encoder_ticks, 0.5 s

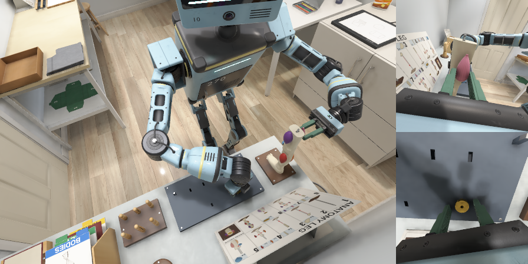R joints 104 33 -92 88 -101 81 -140, 543 -170 19, 0 0 -100, -29 96 0, 49. L joints 73 44 -42 97 -48 57 -67, 522 102 240, 0 -99 -10, -100 0 -1, 27. Torso joints 395. Base. Camera 791 -359 907, -56 14 -82, 39 91 -11
3231,2419,1003,3051,895,2967,454,49,2883,2543,1567,3156,1507,2695,1280,27,395,0,0,2048

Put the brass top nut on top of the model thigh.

3228,2417,1002,3047,894,2964,447,0,2894,2524,1553,3158,1488,2677,1295,0,395,0,0,2048
